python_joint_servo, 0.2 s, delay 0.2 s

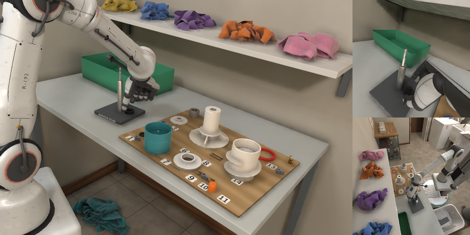R joints -21 11 115 51 36 -65, 545 342 63, -18 33 -93, 81 59 5, 30, tips 21 30 177, 22 101 178, 9 62 105, -14 57 94, -30 55 84. Torso joints 373. Base. Camera 19 -666 572, 54 71 -44, 82 -57 8
arm.servo_j([-0.361, 0.200, 2.002, 0.898, 0.631, -1.139])
arm.gripper.move(0.030)
arm.move_thumb(0.021, 0.030, 0.177)
arm.move_index(0.022, 0.101, 0.178)
arm.move_middle(0.009, 0.062, 0.105)
arm.move_ring(-0.014, 0.057, 0.094)
arm.move_little(-0.030, 0.055, 0.084)
torso.move(0.373)
base.move(0.000, 0.000, 0.000)

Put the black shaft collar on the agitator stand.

arm.servo_j([-0.360, 0.215, 1.973, 0.831, 0.656, -1.077])
arm.gripper.move(0.029)
arm.move_thumb(0.021, 0.031, 0.177)
arm.move_index(0.022, 0.100, 0.178)
arm.move_ring(-0.014, 0.056, 0.093)
arm.move_little(-0.030, 0.056, 0.084)
